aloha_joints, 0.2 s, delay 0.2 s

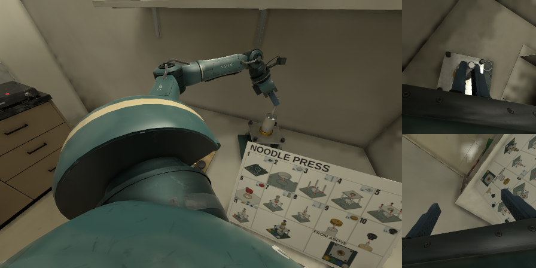R joints 132 27 -115 104 -55 79 -115, 407 -90 360, 0 0 -100, 0 100 0, 110. L joints 79 74 -73 78 -76 60 -29, 571 458 282, 56 -31 -76, -47 -88 1, 11. Torso joints 475. Base. Head 66 42. Camera 63 77 590, 30 69 -66, 92 -40 0
[1.371, 1.287, -1.270, 1.362, -1.321, 1.039, -0.503, 0.10, 2.300, 0.470, -2.011, 1.816, -0.958, 1.381, -2.001, 1.00, 0.475, 0.000, 0.000, 0.000, 1.159, 0.726]

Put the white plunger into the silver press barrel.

[1.348, 1.288, -1.275, 1.364, -1.316, 1.014, -0.510, 0.00, 2.300, 0.471, -2.011, 1.817, -0.958, 1.381, -2.001, 1.00, 0.475, 0.000, 0.000, 0.000, 1.159, 0.726]
